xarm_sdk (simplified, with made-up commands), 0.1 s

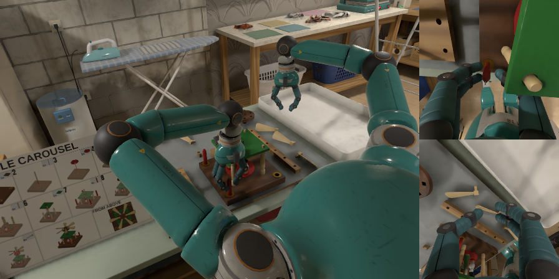R 551 -394 143, -6 -3 -100, -81 -58 6, 21, tips 0 -19 145, 12 18 147, -12 19 146. L 402 16 85, 0 4 -100, -17 -98 -4, 21, tips 0 19 146, 12 -19 147, -12 -19 147. Base. Camera -108 403 671, 70 -45 -55, -58 -81 -8
right.set_servo_cartesian([551.0, -394.4, 143.2, 176.4, 0.7, -54.7])
right.set_gripper_position(141)
right.move_thumb(0.0, -19.5, 145.3)
right.move_index(11.5, 18.3, 146.8)
right.move_middle(-11.5, 18.7, 146.1)
left.set_servo_cartesian([401.6, 15.8, 85.1, -177.7, 0.4, -10.0])
left.set_gripper_position(143)
left.move_thumb(0.0, 19.4, 145.7)
left.move_index(11.5, -18.7, 147.1)
left.move_middle(-11.5, -19.2, 147.1)
base.move(0.0, 0.0, 0.0)

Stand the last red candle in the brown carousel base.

right.set_servo_cartesian([551.0, -394.2, 143.1, 176.4, 0.8, -54.7])
right.set_gripper_position(143)
right.move_thumb(0.0, -19.2, 145.3)
right.move_index(11.5, 18.2, 146.9)
right.move_middle(-11.5, 18.7, 146.2)
left.set_servo_cartesian([401.6, 15.8, 97.1, -177.7, 0.3, -10.0])
left.set_gripper_position(141)
left.move_thumb(0.0, 19.5, 145.7)
left.move_index(11.5, -18.0, 146.9)
left.move_middle(-11.5, -19.1, 147.1)
